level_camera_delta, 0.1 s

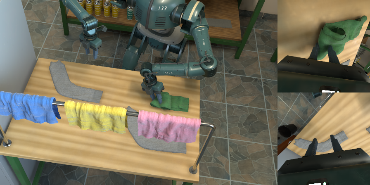R -162 1236 1196, 0 100 0, 80 0 -59, 44. L 197 1388 1027, 35 91 -22, 77 -41 -49, 30. Base. Camera 2210, 6 79 61, 100 -7 0

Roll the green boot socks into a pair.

R500500500 L502500498497500496498 B500500500
